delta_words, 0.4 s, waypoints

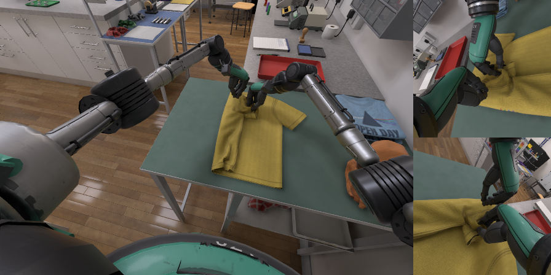R 179 453 497, -7 100 -5, -52 1 86, 0, tips 17 45 122, 20 60 126, 4 55 125, -13 53 122, -28 54 109. L 116 432 552, 0 100 0, -97 0 -23, 0, tips 15 -41 123, 22 -51 126, 4 -50 125, -12 -51 122, -28 -53 109. Base. Head 15 50. Camera 1384, -1 79 61, 100 1 0

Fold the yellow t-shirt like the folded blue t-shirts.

R right 11 up 3 near 7 tipaway 0 open 36t497476502i501511499m500517501r500517500l501516500 L right 1 open 1t500497499i500502499m500501500r500500500l500500500 B500500500
